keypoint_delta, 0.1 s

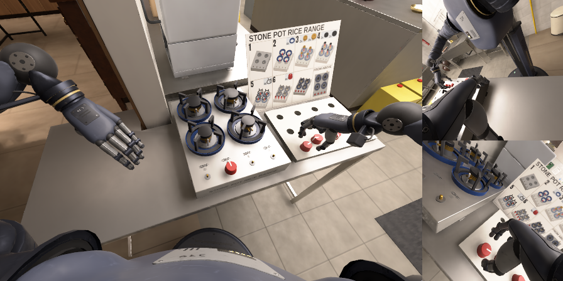R 342 459 326, 0 100 0, -54 0 84, 51, tips 15 14 125, 23 80 126, 7 80 125, -10 40 66, -21 39 60. L -254 363 222, -1 100 0, -85 0 53, 96, tips 15 31 112, 21 -124 112, 4 -125 113, -12 -125 109, -29 -121 89. Base. Camera 524, 0 82 58, 100 0 0

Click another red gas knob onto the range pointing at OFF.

R500503500497501503502501496t500502500i500498500m500498500r500500500l500500500 L500500500t500500500i500500500m500500500r500500500l500500501 B500500500
